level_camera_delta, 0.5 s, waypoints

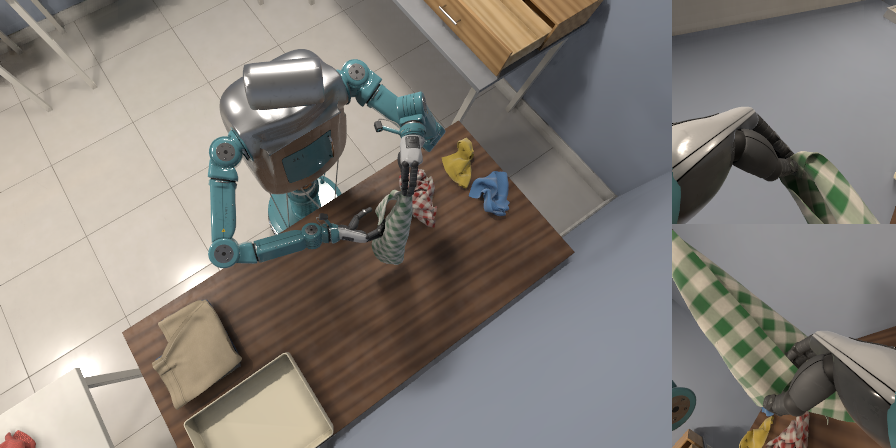R 135 1162 379, 70 7 71, 71 0 -70, 45, tips 15 17 125, 21 77 125, 4 76 125. L 179 865 352, -2 64 -77, 1 77 64, 0, tips 14 -34 125, 17 -47 124, 5 -48 126. Base. Camera 1487, 0 96 29, 100 0 0

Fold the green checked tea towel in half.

R500500500500500500501t500500500i500500500 L500500500t503477492i502512495m500508496 B500500500
